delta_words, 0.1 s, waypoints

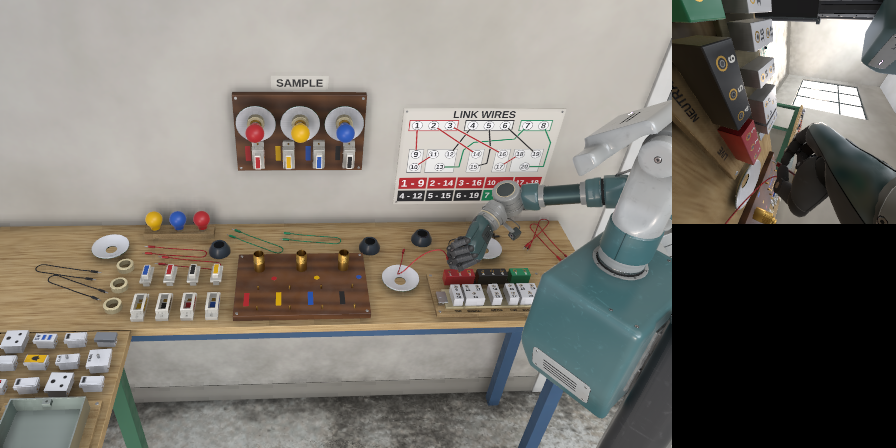R 305 981 1089, -83 56 2, -2 1 -100, 0, tips 19 38 107, 19 53 109, 7 45 62, -10 43 56, -22 42 51. Base. Camera 1916, 2 63 78, 100 -3 0

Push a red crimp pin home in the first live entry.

R up 1 away 1 tipaway 0 open 1t501525479i506476479m500500500r500499501l500500500 B500500500
